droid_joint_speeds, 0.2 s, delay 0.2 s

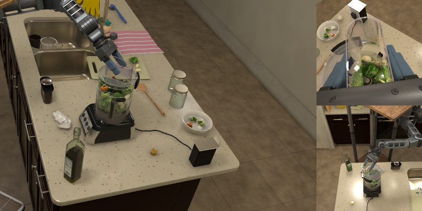R joints 30 98 83 97 117 59 -49, 453 -708 403, 3 -76 -64, -100 -4 1, 60. Torso joints 482. Camera -888 -1219 1355, 77 17 -61, 37 -91 21

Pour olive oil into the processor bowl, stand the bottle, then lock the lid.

[0.00, 0.00, 0.00, 0.00, 0.00, 0.00, 0.00, 0.46, 0.000]
